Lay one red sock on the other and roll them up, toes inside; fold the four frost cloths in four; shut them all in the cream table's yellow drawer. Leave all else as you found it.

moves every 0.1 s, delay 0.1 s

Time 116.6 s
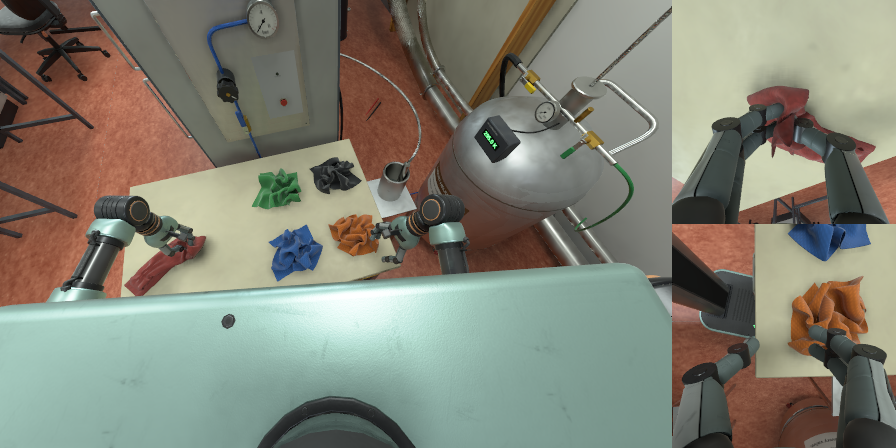C566 R533666299458590493468493594054t500464645i512535647m488536647e566625226 L379673304500600500470500405000t500506643i512492645m488492646e383604225 E496566

L520489495500494499500
L518492496500495499500
L513495497500497500500
L507497498500498500500
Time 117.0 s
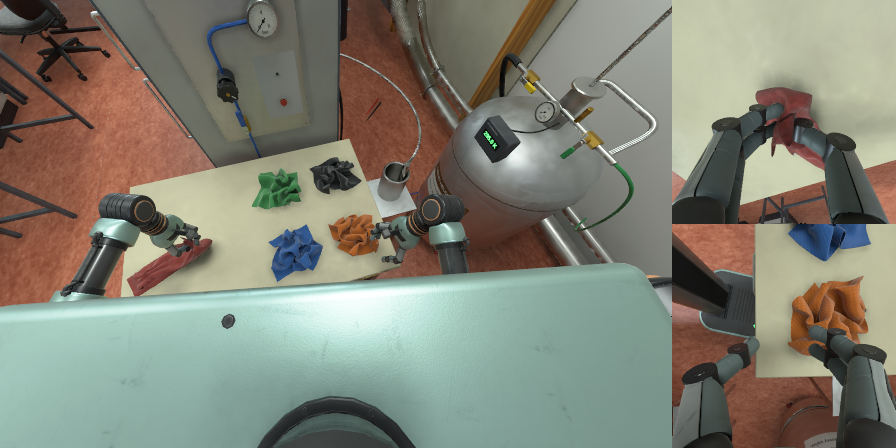C566 R533666299458590493468493594054t500464645i512535647m488536647e566625226 L386668302500600500478500402000t500506643i512492645m488492646e383604223 E496566

hold
hold
hold
hold
hold
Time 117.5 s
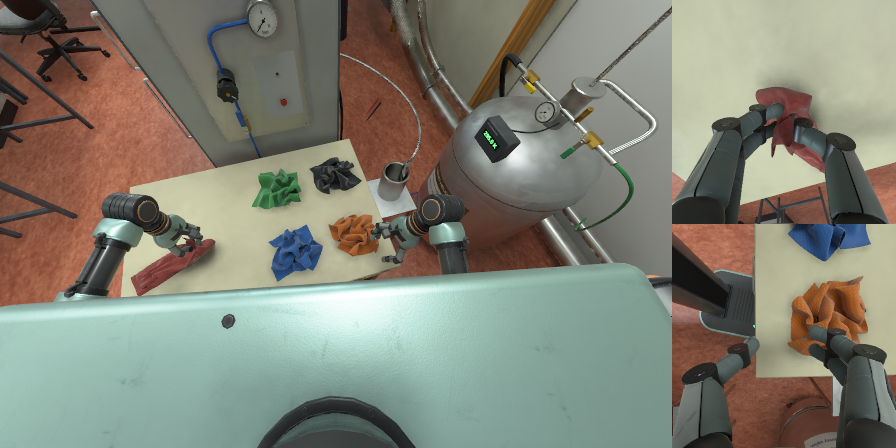C566 R533666299458590493468493594054t500464645i512535647m488536647e566625226 L388668302500600500480500402000t500506643i512492645m488492646e384605222 E496566

L506500498500500503500
L510501497501500505500
L515502495502500508500
L517503495502500510500
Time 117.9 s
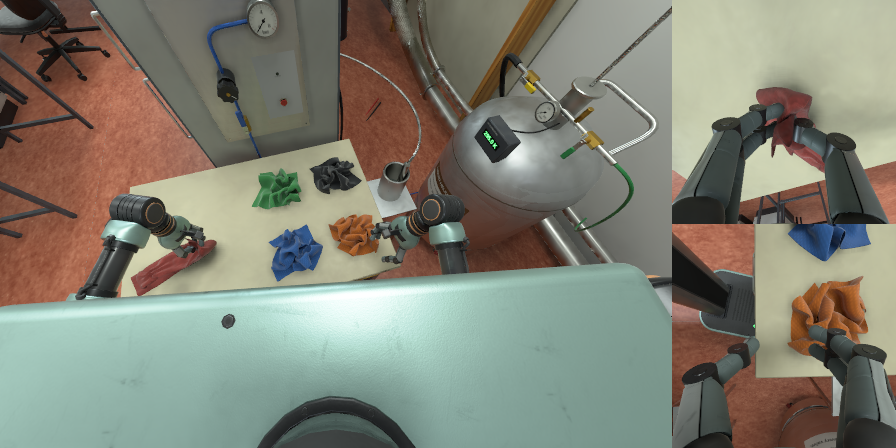C566 R533666299458590493468493594054t500464645i512535647m488536647e566625226 L390669301496600501480500402000t500506643i512492645m488492646e387607222 E496566

L519504494502500510500
L519504494502500510500
L517505494503500511500
L517506494503500511500
